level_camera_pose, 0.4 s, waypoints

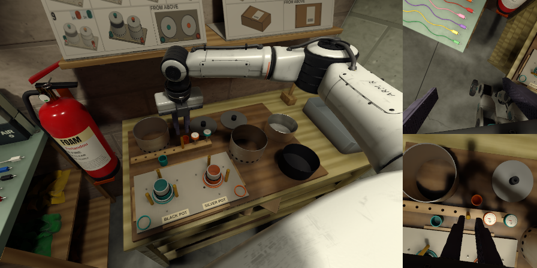R -69 427 420, -5 99 16, 96 0 29, 21. L -446 172 13, 0 100 0, 63 0 78, 128. Base. Head -26 47. Camera 1329, 0 73 68, 100 0 0
R483607355495599516596500529021 L388543253500600500563500578128 B500500500 E500500

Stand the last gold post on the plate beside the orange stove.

R481608356495598517596500529021
